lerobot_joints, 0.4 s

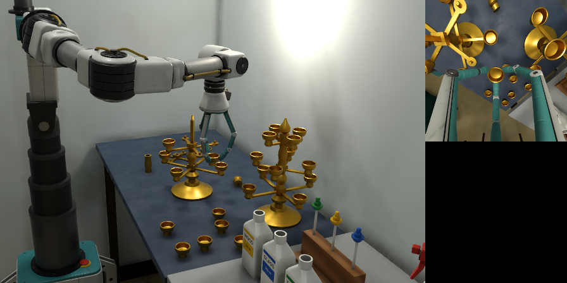R joints 73 75 -75 100 -95 88 -76, 463 -395 182, 0 0 -100, 18 -98 0, 32, tips 0 -23 198, 19 11 199, -20 11 199. Torso joints 372. Base. Camera -6 -1597 719, 34 87 -35, 93 -35 2
{"j1.pos": 73.3, "j2.pos": 75.4, "j3.pos": -74.6, "j4.pos": 100.4, "j5.pos": -95.3, "j6.pos": 88.5, "j7.pos": -76.0, "grip.pos": 18, "thumb_x.pos": 0.0, "thumb_y.pos": -23.0, "thumb_z.pos": 198.4, "index_x.pos": 18.7, "index_y.pos": 10.7, "index_z.pos": 198.6, "middle_x.pos": -19.9, "middle_y.pos": 11.1, "middle_z.pos": 198.6, "t1.pos": 371.9, "forward.pos": 0.0, "left.pos": 0.0, "turn_left.pos": 0.0}

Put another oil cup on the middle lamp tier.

{"j1.pos": 77.9, "j2.pos": 58.3, "j3.pos": -73.1, "j4.pos": 96.3, "j5.pos": -97.1, "j6.pos": 96.0, "j7.pos": -63.8, "grip.pos": 10, "thumb_x.pos": 0.0, "thumb_y.pos": -14.7, "thumb_z.pos": 196.2, "index_x.pos": 7.8, "index_y.pos": 4.7, "index_z.pos": 195.4, "middle_x.pos": -7.9, "middle_y.pos": 4.1, "middle_z.pos": 194.5, "t1.pos": 371.9, "forward.pos": 0.1, "left.pos": -0.1, "turn_left.pos": 0.0}
